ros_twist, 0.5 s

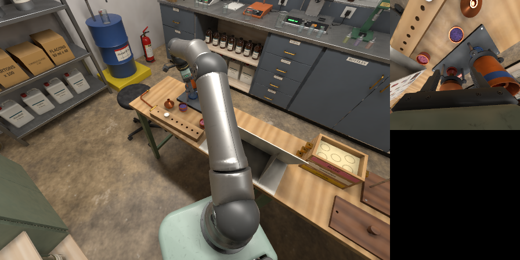R 708 -122 191, -4 -25 -97, 99 -12 -1, 71. Base. Head -21 53. Camera 2 123 765, 56 -22 -80, -36 -93 0

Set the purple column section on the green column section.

twist: {linear: {x: 0.026, y: 0.083, z: -0.194}, angular: {x: 0.13, y: -0.01, z: 0.26}}
gripper: {position: 0.071}
cmd_vel: {linear: {x: 0.000, y: 0.000}, angular: {z: 0.000}}
head: {pan: 0.00, tilt: 0.00}
